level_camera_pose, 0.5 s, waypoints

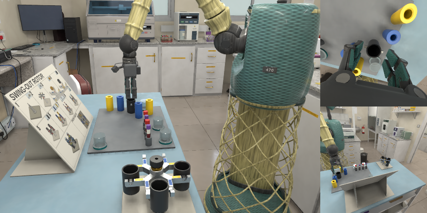R -140 365 1098, 0 100 0, -18 0 98, 62. Camera 475, 0 37 93, 100 -1 0
R465591524500600500482500598062

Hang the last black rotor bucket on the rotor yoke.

R465598525
